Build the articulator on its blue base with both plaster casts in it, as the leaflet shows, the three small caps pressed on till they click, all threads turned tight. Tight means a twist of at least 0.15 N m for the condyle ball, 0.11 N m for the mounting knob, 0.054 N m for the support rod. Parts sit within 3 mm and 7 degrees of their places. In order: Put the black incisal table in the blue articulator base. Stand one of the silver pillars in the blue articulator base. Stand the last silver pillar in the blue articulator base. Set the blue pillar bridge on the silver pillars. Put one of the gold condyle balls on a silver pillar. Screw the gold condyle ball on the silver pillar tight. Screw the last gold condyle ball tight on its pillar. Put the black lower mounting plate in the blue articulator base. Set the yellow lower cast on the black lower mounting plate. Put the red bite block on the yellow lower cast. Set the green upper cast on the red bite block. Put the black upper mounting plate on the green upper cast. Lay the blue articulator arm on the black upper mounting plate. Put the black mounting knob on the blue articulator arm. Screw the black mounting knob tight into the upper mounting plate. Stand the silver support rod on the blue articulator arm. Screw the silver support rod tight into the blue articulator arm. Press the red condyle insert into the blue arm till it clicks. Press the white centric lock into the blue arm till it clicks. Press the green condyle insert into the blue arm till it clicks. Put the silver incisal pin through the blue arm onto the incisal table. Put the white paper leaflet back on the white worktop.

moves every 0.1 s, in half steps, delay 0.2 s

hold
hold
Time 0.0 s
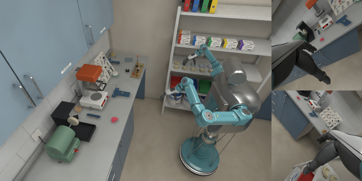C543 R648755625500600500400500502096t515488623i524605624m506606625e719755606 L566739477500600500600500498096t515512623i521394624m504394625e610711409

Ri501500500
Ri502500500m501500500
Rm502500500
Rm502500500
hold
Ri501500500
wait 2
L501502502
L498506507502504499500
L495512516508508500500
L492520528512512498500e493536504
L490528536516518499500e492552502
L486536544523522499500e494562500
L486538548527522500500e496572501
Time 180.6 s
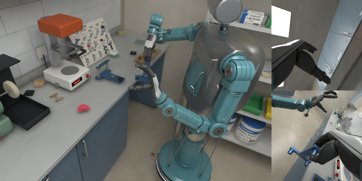C537 R524636519500600499455500411025t515525624i524565625m507565625e552632595 L504617429403477499477597490096t515512623i521394624m504394625e611679423

R476498600
R473500600
R467500598
R456500591
R439498582
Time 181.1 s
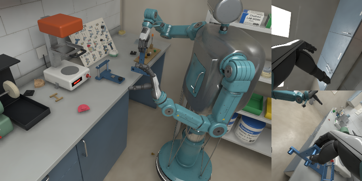C537 R517636547501600499454499411025t515525624i524565625m507565625e567628611 L504617429403477499477597490096t515512623i521394624m504394625e611679423

R425498570
R417500561503502501500
R414500558
R414498558
R414500558
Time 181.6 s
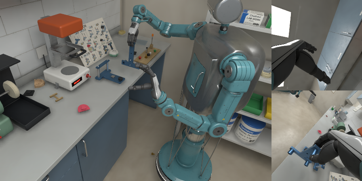C537 R496637566501600499453500412025t515525624i524565625m507565625e561625608 L504617429403477499478597490096t515512623i521394624m504394625e611679423

R413504556501502502500
R425520547
R448546533
R469558518
R487552505t505529490
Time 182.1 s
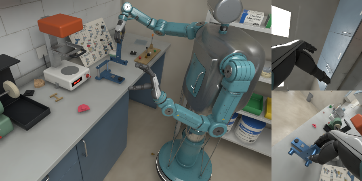C537 R476642579501600499453499412025t515525624i524565625m507565625e550619598 L504617429403477499478597490096t515512623i521394624m504394625e611679423

R497532499
R500512500
hold
hold
R499500498
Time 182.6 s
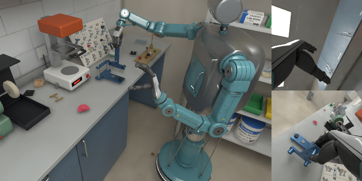C537 R474650580500600500453500412025t516525624i524566625m507565625e550622597 L504617429403477499478597490096t515512623i521394624m504394625e611679423

R500508500497498502500
R502518499496496505500
R501522502496496505500
R500524500493496504500
R500524500493496504500
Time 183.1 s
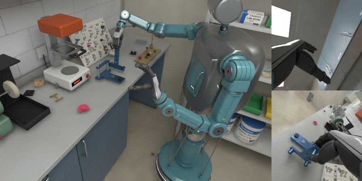C537 R474653580498600497455497411025t516525624i524566625m507565625e551624598 L504617429403477499478597490096t515512623i521394624m504394625e611679423

R500522500494496506500t502530490
R501514502
R501508502
R500506500
R499504498 L500500500
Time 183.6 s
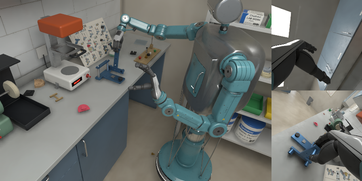C537 R474658580495600493457492410025t516525624i524565625m507565625e552627598 L504617429403477499478597490096t515512623i521394624m504394625e611679423

R500504500
R500504500
hold
hold
hold
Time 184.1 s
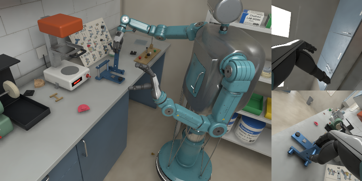C537 R474660580495600493457492410025t516525624i524565625m507565625e552628598 L504617429403477499478597490096t515512623i521394624m504394625e611679423

R500500500
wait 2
R500502500t502523493i498487496m499489495
Rt501508499i499496499m500496499
Rt500499500i500501500m500501500
Rt500499500i500501500m500501500
Rt500499500i500502500m500502500
Rt500499500i500502500m500502500
Rt500496500i500506500m500506500
Rt500490499i500510500m500510500
Rt500489500i499512500m499512500
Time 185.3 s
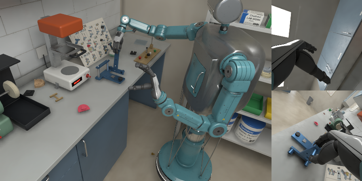C537 R474660580495600493457492410032t515522625i525569625m507569625e552628598 L504617429403477499478597490096t515512623i521394624m504394625e611679423

Rm499509500
Rt500497500
hold
hold
hold
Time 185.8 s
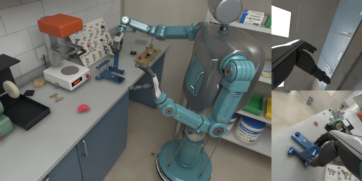C537 R474660580495600493457492410056t515511624i524582625m506582625e552628598 L504617429403477499478597490096t515512623i521394624m504394625e611679423

R500478500
R500456500
R499454498500510500500
R501466497501522497500
R500480500502530499500
R500490500502534499500
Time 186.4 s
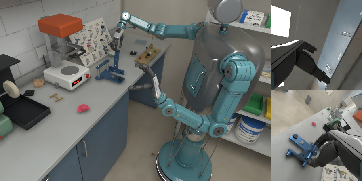C537 R474652580495600494450492414056t515511624i524582625m506582625e553626599 L504617429403477499477597490096t515512623i521394624m504394625e611679423

R502494499502534499500
R501494497502534499500
R499496498499536498500e521502520
R499496498499536498500
R500496500501536497500
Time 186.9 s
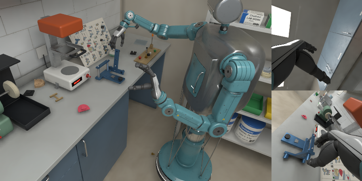C537 R474649580495600497425494434056t515511624i524582625m506582625e559628604 L504617429403477499478597490096t515512623i521394624m504394625e610680423

R500494500502536499500
R499494498500536500500
R499494498499536498500
R499494498501536497500
R499494498501536497500
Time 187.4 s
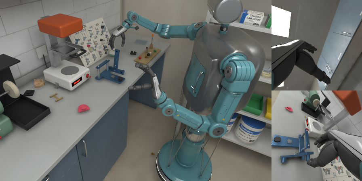C537 R474648579496600499407496463056t515511624i524582625m506582625e562629607 L504616429403477499477597490096t515512623i521394624m504394625e610680423

R499494498499536498500
R499494498502536499500
R499494498502536499500
R499496498499536498500
R498496497499536498500
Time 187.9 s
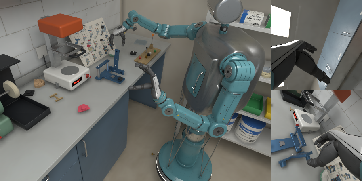C537 R474646579497600501400497497056t515511624i524582625m506582625e560629606 L504617429403477499477597490096t515512623i521394624m504394625e610680423

R498494497501536497500
R499494498501536497500
R499496498499534498500
R499494498499534498500
R499496498499534498500
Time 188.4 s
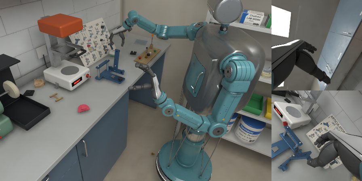C537 R473645579499600500405499530056t515511624i524582625m506582625e556629601 L504617429403477499478597490096t515512623i521394624m504394625e610680423

R499498498500522500500
hold
hold
R502500499
Rt500498501i500504501m500495498
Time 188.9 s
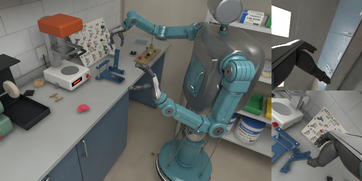C537 R473644578500600500411500545056t515511624i524582625m506582625e553629599 L504617429403477499477597490096t515512623i521394624m504394625e610680423

R500500500t500491501i497512501m499482489
Rt500483500i495518500m499468472
Rt500481498i494517498m500469461
Rt500486498i495511497m502482464
hold
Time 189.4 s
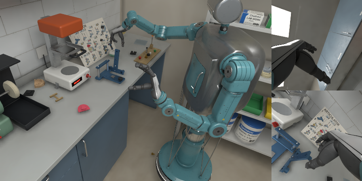C537 R473644578500600500411500545065t515495625i519601626m505549596e553629599 L504617429403477499478597490096t515512623i521394624m504394625e610680423

Ri498502499
Rm500500497
Rt500507501i499497501
R500508500t500512501i500492501
R500514500t500515501i500488501
R501516502499500498500t500513500i500488500
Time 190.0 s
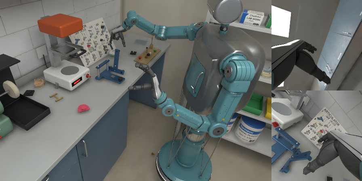C537 R473644578500600500411500545066t515492624i515603625m506544575e553629599 L504617429403477499478597490096t515512623i521394624m504394625e610680423

R501516502t500513500i500489500
R498518501t500507500i500488500
R498518501t500507500i500490500
R500516500i500496500
R500516500i500498500
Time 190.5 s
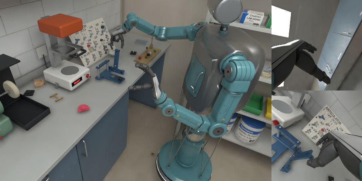C537 R473649578501600500411501545037t515511624i515582626m506544575e554631599 L504617429403477499478597490096t515512623i521394624m504394625e610680423

R500516500i500496500m500500499
R500516500t501510499i501487498m500500497
R500516500t500502500i500497500m500500499
R501516502t500499500i500504500m500500501
R501518502i499507501
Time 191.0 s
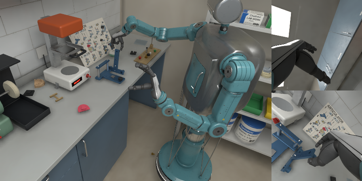C537 R473653578500600500411501545024t516519624i516571625m506544573e556633599 L504617429403477499478597490096t515512623i521394624m504394625e610680423

R500516500
hold
hold
hold
Rt500506500i500494500
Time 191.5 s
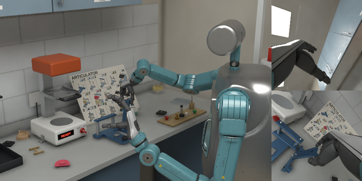C517 R487662742500600500428501569030t515516624i515578626m506544574e573639738 L473622591407477527476597497096t515512623i521394624m504394625e573685553

R500502500t500512500i500488500
Rt500504500i501497500
R500500500t500507499i501493498m500500498
Rt500501500i500495499m500500499
Rt500506499i500490499m500500498
Rt500511497i501487497m500500497
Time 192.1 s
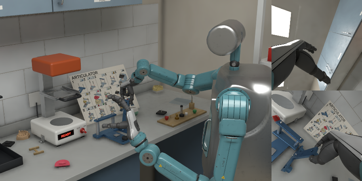C517 R487663742500600500428501569018t515523624i515569625m506544573e573640738 L473622591407477527476597497096t515512623i521394624m504394625e573685553

Rt501513497i502487497m500500497
R501500501t501513497i502486497m500500497
R506500505m500500497
R510500509m500500497
R510500509t501514497m500500497
R512502511
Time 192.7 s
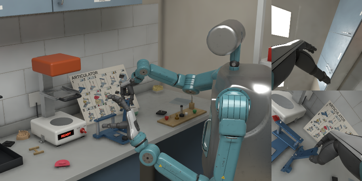C517 R488663743500600500428500569017t515524624i515567626m506544568e574640739 L473622591407477527476597497096t515512623i521394624m504394625e573685553

R516502515m500500497
R522504523
R531510531
R534512534t501513497m500501499
R531514531
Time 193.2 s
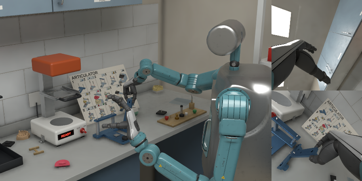C517 R492663748500600500428500569017t515524624i515567626m507544564e580639742 L473622590407477527476597497096t515512623i521394624m504394625e573685553

R531520531e539490517
R534526537
R537532539
R536534535
R530534530
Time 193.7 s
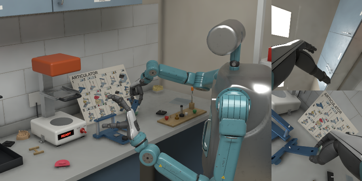C517 R501668757500600500428500569017t515524624i515567626m506545563e592637746 L473622590407477527475597497096t515512623i521394624m504394625e573685553

R527536527
R527542527
R528548528
R525548526
R519542520
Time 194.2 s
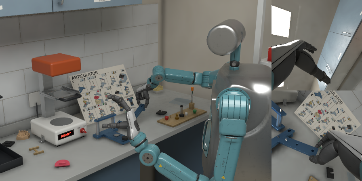C517 R509679766500600499428501569017t515524624i515567626m506545563e601637748 L473622591407477527476597497096t515512623i521394624m504394625e573685553

R513540515
R512544514
R512544511
R509534508
R506524505
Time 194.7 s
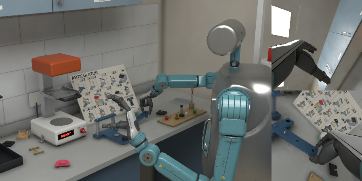C517 R514691771500600499428501569017t515524624i515567626m506545563e605638748 L473622591407477527476597497096t515512623i521394624m504394625e573685553

R503518503
R501514501
R501512501
R501508501
R501504501
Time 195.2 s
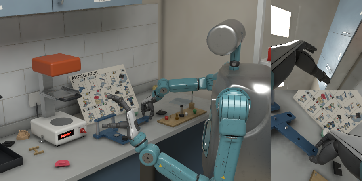C517 R515697772500600499428501569017t515524624i515567626m506545563e605640747 L473622591407477527476597497096t515512623i521394624m504394625e573685553

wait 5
R501502501
hold
hold
Rt501507499i501493499
Rt499500500i500499500
Rt500499500i500501500
Rt500498500i500501500
Rt500498500i500502500
Rt500497500i500503500
Rt500492500i500510499m500499504
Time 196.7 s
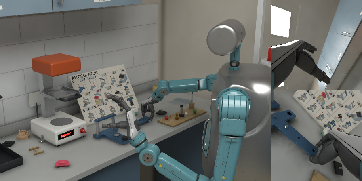C517 R516698772500600500428501569021t515521624i515570626m506545563e605640747 L473622591407477527476597497096t515512623i521394624m504394625e573685553

Rt500493500m500500506
Rt500496500m500500506
Rm500500506
Rm500499505
hold
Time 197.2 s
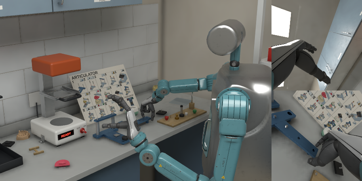C517 R515698772500600500428501569032t515514624i515579625m506544570e605640747 L473622591407477527476597497096t515512623i521394624m504394625e573685553

R500490500
R500474500
R500458500m500500501
R500446500
R500446500
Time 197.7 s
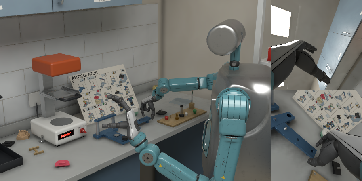C517 R515693772500600500428500569032t515514624i515580625m506543574e606638748 L473622591407477527476597497096t515512623i521394624m504394625e573685553

R499454501
R500470500
R500486500
hold
hold
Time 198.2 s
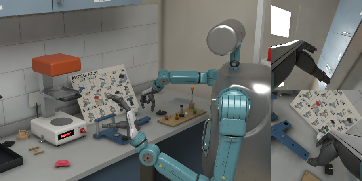C517 R515683772500600500428500569032t515514624i515580625m506543574e606634749 L473622591407477527476597497096t515512623i521394624m504394625e573685553

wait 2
Rt500499500i500501500
Rt500494501i501508501m499501511
Rt500485501i505517501m498510532
Rt500480500i506519500m499539546
Rt500481498i506516498m501559536
Ri504510498m502543517
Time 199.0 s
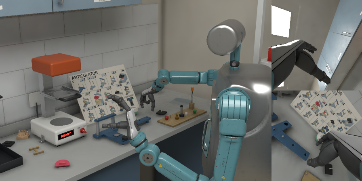C517 R515683772500600500428501569052t515503626i518593626m505548599e606634749 L473622591407477527476597497096t515512623i521394624m504394625e573685553

Rm502524501
Rm500511499
hold
Rm500504500
hold
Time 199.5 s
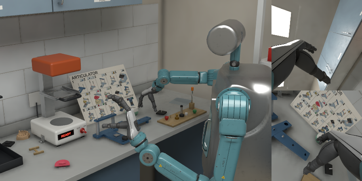C517 R515683772500600500428501569096t515488623i523606624m506604625e606634749 L473622591407477527476597497096t515512623i521394624m504394625e573685553

R500490500500496500500t500509501i500494501m500494500
R500474500500492500500t500515501i500489501m500488500
R496456499500488500500t500514501i500488501m500488500
R490442496500484500500t500512500i500488500m500488500
R474442490500480500500t500512500i500488500m500488500
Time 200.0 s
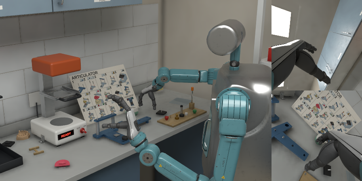C517 R515678772500600500424501565078t515502625i523595625m506595625e607632750 L473622591407477527475597497096t515512623i521394624m504394625e573685553

R449462478500478500500t500512500i500489500m500488500
R436482472500478500500t500512500i500489500m500488500
R439494474500482500500t500509500i500489500m500488500
R460498482500488500500t500504499i500497499m500497499
R483500492t500498500i500499500m500499500
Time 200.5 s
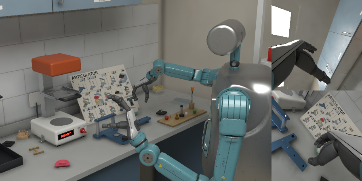C517 R503669766501600500413501550043t515519625i523577626m506576625e595635748 L473622591406477527476597497096t515512623i521394624m504394625e573685553

Rt500499500i500499500m500499500
R500500500t501511498i500493499m500493499
Rt500502500i500498500m500499500
Rt500505500i500498500m500498500
Rt500496501i500501501m500501501
